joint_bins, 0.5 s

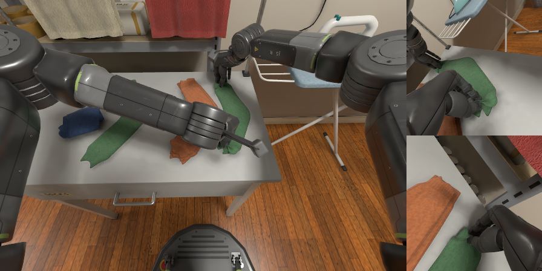R joints 109 14 -116 55 -76 43 -166, 706 -70 836, -4 -2 -100, 90 44 -5, 0, tips 15 40 125, 21 51 126, 5 50 125, -13 47 122, -28 48 109. L joints 110 14 -105 119 53 -68 87, 420 -70 836, 2 -1 -100, -87 49 -3, 0, tips 14 -37 125, 22 -50 126, 3 -50 125, -13 -47 122, -27 -49 110. Torso joints 182. Base. Head 0 46. Camera 154 0 1253, 57 0 -82, 0 -100 0

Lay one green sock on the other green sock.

140 140 119 158 108 106 156 0 128 128 128 128 128 128 128 128 128 128 128 128 128 128 128 137 127 137 123 155 125 114 0 128 128 128 128 129 127 128 128 128 128 128 128 128 128 128 128 128 128 128 128 128
